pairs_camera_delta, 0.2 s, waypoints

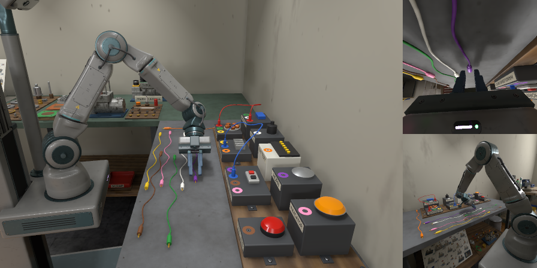R -20 128 939, 3 92 -39, 100 -2 3, 19. Camera 495, 0 -93 -37

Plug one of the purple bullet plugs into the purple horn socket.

position x=+0 y=+13 z=+1 rotation rx=+0.0 ry=+0.0 rz=-0.1
